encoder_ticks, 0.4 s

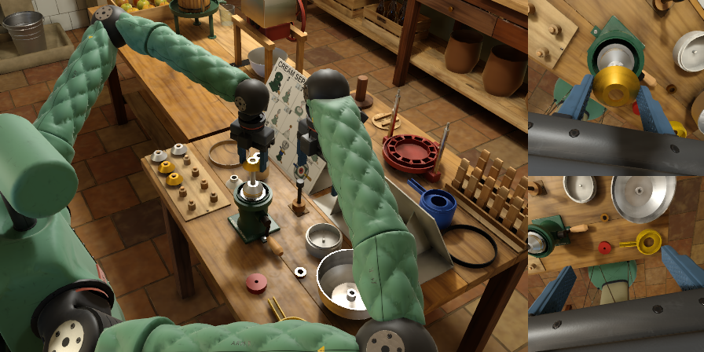R joints 120 48 -89 112 -62 103 -112, 634 -184 393, 0 0 -100, 0 -100 0, 110. L joints 122 39 -106 118 113 -83 97, 633 89 242, 0 0 -100, 40 -92 0, 56. Torso joints 468. Base. Camera 68 -828 1112, 42 64 -65, 84 -55 0
3413,2588,1036,3319,1337,3224,770,110,3435,2494,837,3390,3335,1104,3156,56,468,0,0,2048

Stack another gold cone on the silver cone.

3413,2588,1036,3319,1337,3224,770,110,3414,2495,827,3403,3309,1122,3166,50,468,0,0,2048
